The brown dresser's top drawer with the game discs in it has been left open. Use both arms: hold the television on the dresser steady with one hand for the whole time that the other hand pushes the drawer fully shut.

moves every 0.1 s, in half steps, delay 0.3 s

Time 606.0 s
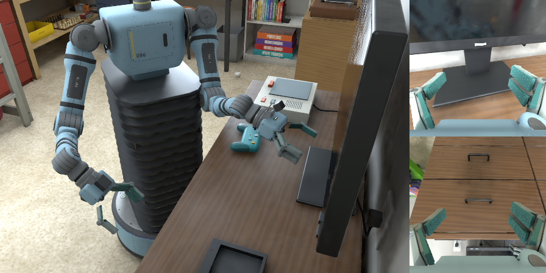C536 R440695425571565472536500593120e381665498 L569657454580526446444500417120e502664537

hold
hold
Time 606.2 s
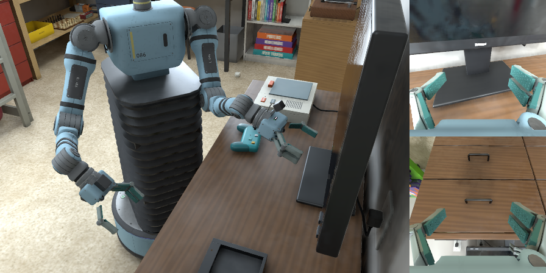C536 R440695425571565472536500593120e381665498 L569657454580526446444500417120e502664537

hold
hold
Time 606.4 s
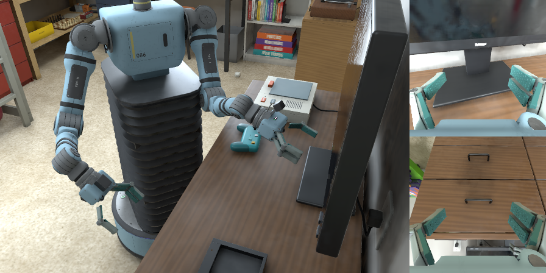C536 R440695425571565472536500593120e381665498 L569657454580526446444500417120e502664537

hold
hold
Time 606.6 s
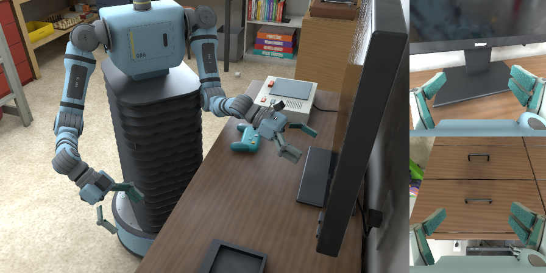C536 R440695425571565472536500593120e381665498 L569657454580526446444500417120e502664537

done
